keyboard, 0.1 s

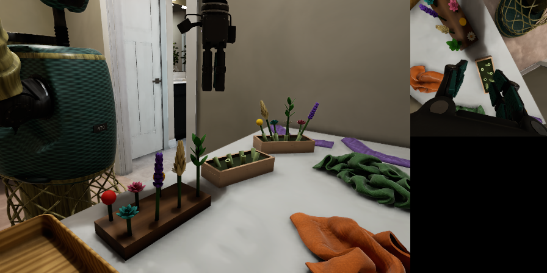R 20 47 619, 0 100 1, -3 -1 100, 57. Camera 334, 1 29 96, 100 -2 0

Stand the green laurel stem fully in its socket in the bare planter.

> a6 f7 s19 q3
